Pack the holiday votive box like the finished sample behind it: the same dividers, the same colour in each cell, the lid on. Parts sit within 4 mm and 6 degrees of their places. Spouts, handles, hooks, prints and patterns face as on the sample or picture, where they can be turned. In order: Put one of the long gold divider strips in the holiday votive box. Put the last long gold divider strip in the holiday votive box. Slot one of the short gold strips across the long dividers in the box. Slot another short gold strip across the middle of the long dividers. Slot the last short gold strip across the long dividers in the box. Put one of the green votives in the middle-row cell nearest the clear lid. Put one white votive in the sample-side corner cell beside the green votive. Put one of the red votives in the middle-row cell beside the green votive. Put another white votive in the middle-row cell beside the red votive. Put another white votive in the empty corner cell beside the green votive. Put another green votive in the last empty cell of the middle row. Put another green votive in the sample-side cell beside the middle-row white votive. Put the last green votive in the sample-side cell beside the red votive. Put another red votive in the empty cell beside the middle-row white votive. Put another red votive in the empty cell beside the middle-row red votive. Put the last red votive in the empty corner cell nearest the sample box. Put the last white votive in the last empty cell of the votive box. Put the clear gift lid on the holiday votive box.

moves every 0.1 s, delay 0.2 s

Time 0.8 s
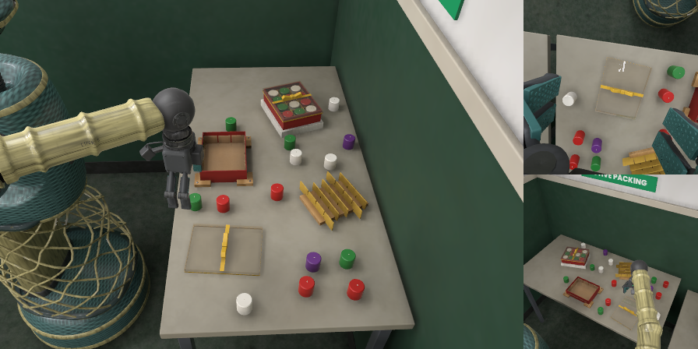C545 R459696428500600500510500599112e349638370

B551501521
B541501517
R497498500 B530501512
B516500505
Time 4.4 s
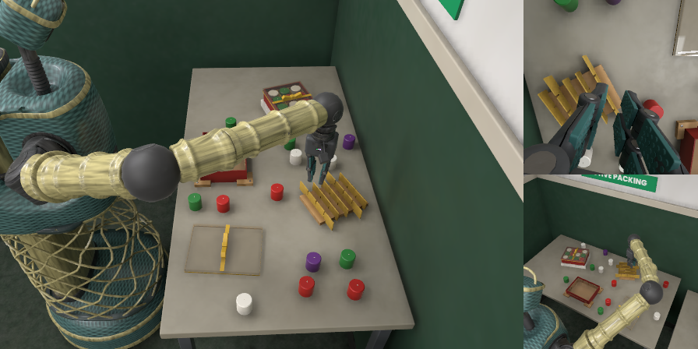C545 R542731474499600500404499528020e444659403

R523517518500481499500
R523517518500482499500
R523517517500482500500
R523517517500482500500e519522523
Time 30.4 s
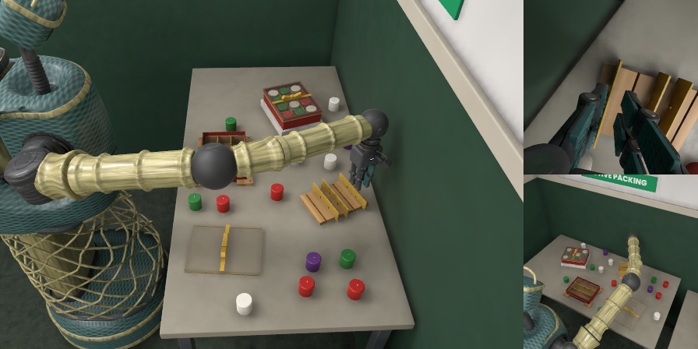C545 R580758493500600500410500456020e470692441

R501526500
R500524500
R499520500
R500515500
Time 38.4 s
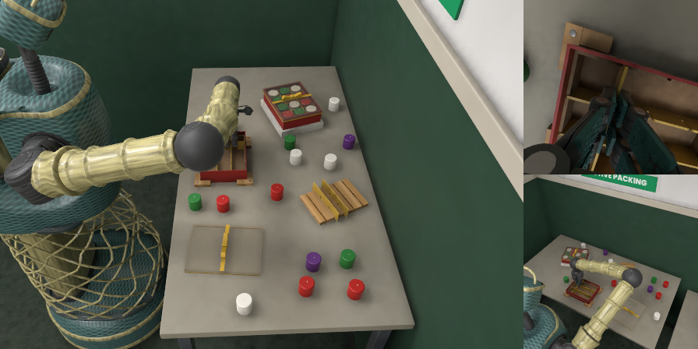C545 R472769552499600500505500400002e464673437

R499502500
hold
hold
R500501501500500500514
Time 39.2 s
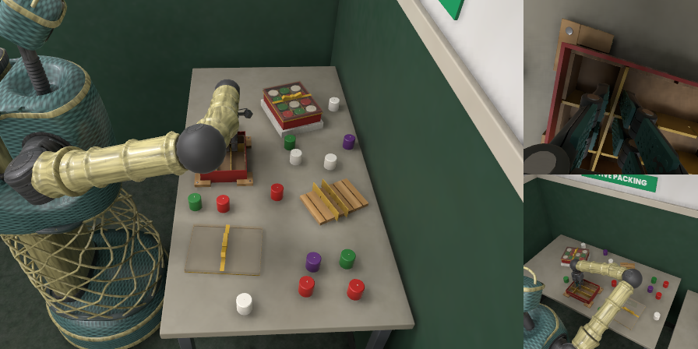C545 R472771552500600500505500400017e464674438

R500485500
R500471500e494487494
R502457498e491482491
R505450495500502500500e488479489
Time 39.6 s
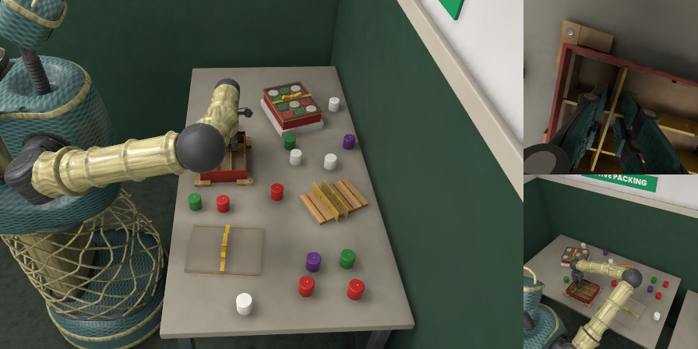C545 R472769552500600500505500400020e464673437

R513448491500505500500e486477486
R519452486500507500500e487481484
R529462478500511500500e489488482
R536474472500514500500e490493480
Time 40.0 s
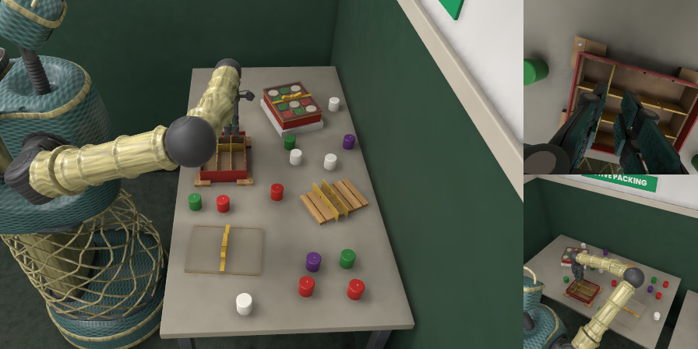C545 R475748550500600500501500400020e459664433

R542486469500515500500e493499481
R544496468500515500500e496504483
R545505468500516500500e499507485
R544509468499516500500e500509487
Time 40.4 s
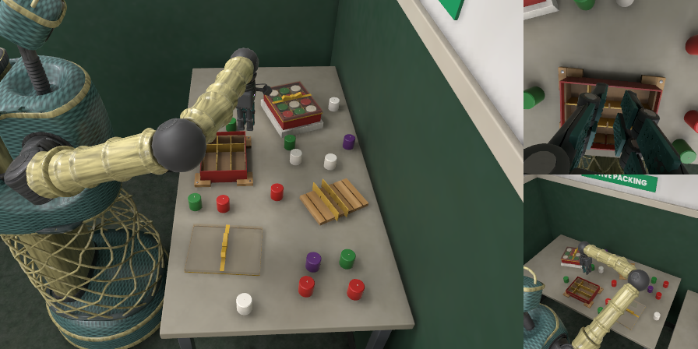C545 R490736539500600501482501402020e455661424

R544511467499516499500e501510489
R544512467500516499500e501510490
R543512468500516499500e502510492
R544512468500517499500e503511494
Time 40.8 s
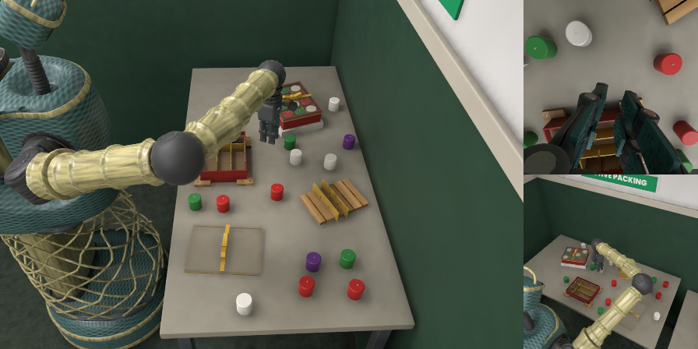C545 R509739525499600500459500409020e455665418

R544512468500516500500e504511497
R544512468500516500500e504510499
R544512468499516499500e505512500
R544512468499516499500e506513502
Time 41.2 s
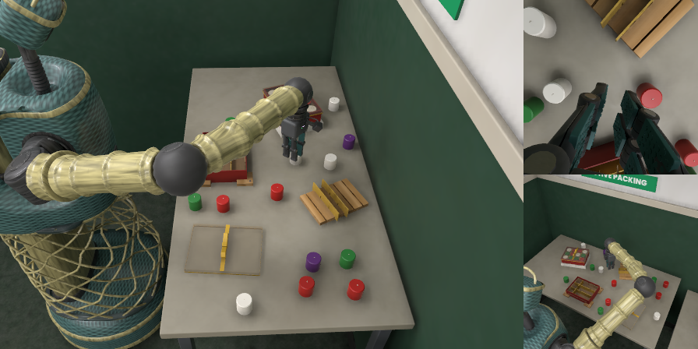C545 R526744512499600501441500420020e456670415

R544512468499516499500e507514504
R543512468500516499500e508514506
R540512471500515499500e509515508
R536513475499513499500e509516510
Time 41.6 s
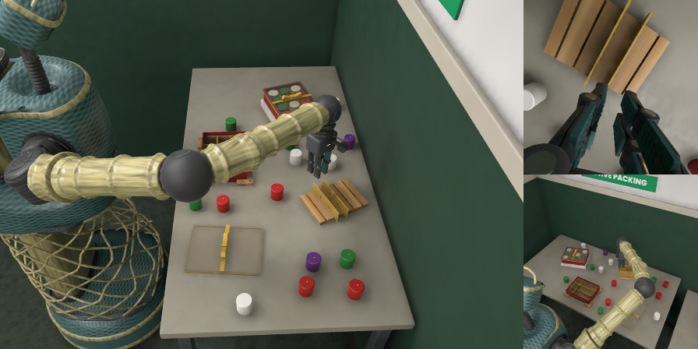C545 R545749498499600500423500436020e459675416

R524514484499508499500e507512508
R512513493500504499500
R504507498
hold
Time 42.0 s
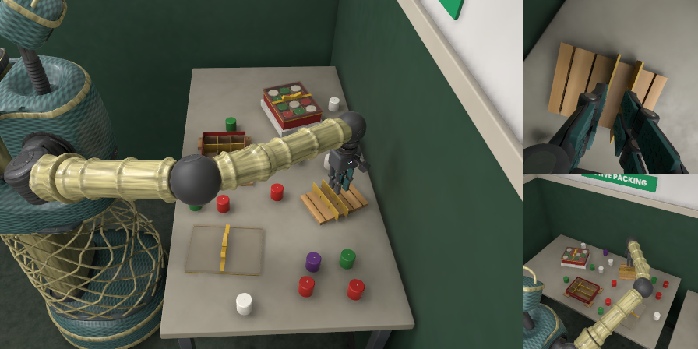C545 R562756485499600500411499454020e462682420

hold
hold
hold
hold
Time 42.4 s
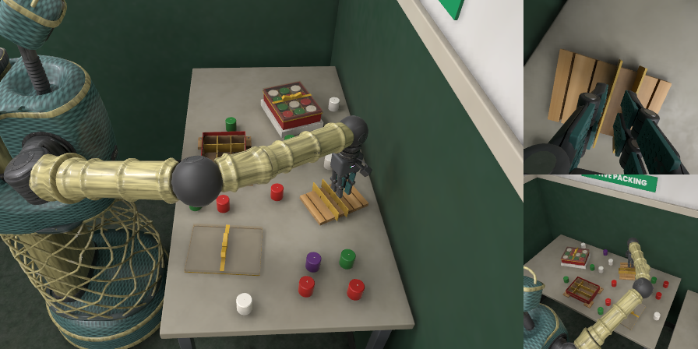C545 R564757485500600500411500455020e463683420

R500510500
R500520500
R501526500500501500500
R501525500e503513499
R499521501e503512499
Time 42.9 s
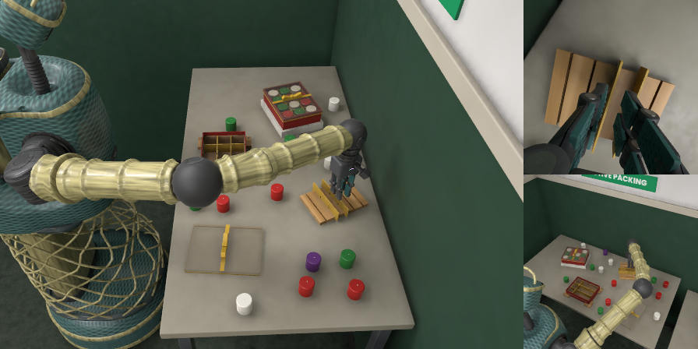C545 R564762485500600500411500455020e463684420

R499516501e502508499
R500508500
hold
hold
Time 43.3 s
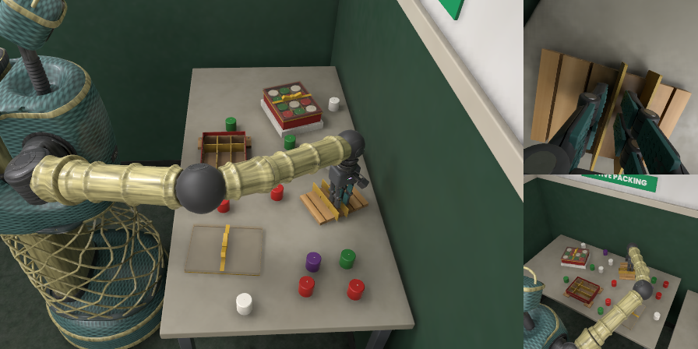C545 R564770485500600500410500456020e464689420

R499500501500500500480
hold
hold
R500499500
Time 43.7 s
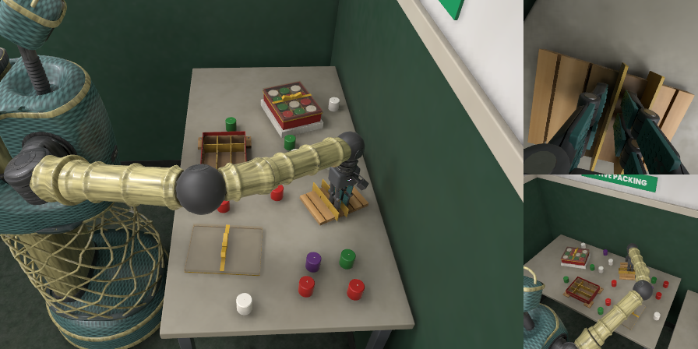C545 R564772485500600500410500456020e465689420

R500497500
R500489500
R498478501500499500500
R491468506500496500500
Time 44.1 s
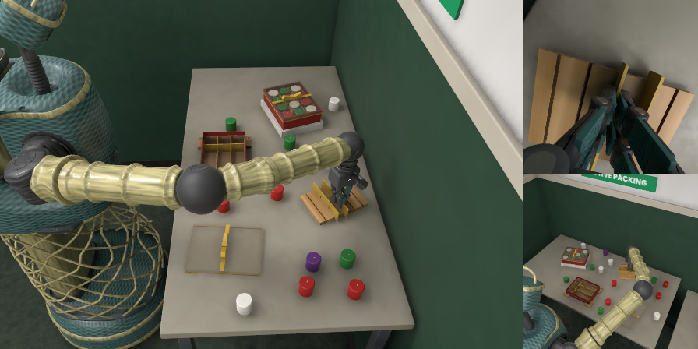C545 R564771485500600500410500456003e465689420

R481464512500493500500e491480493
R468472519499489500500e490481489
R459483525499485500500e489483487
R454492529500483501500e490486488
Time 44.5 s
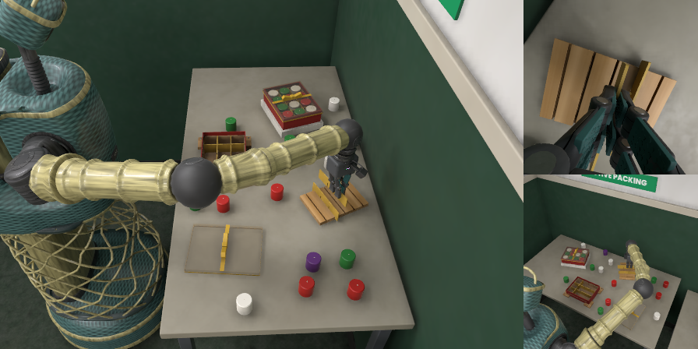C545 R560759487500600501413501451003e462682418

R452496530500483501500e492489491
R452497530500483501500e493491492
R452497530500482501500e494492495
R452498530500482501500e495492497
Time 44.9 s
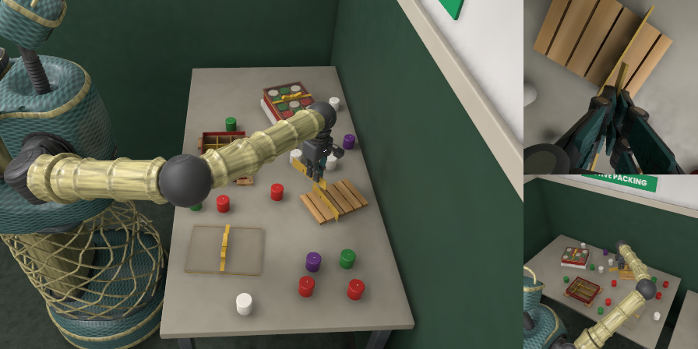C545 R543754497501600500425500434003e457675413

R452498529500483501500e496492499
R452497529501483501500e498493501
R451498530501482501500e499494504
R452498530500482501500e500494507
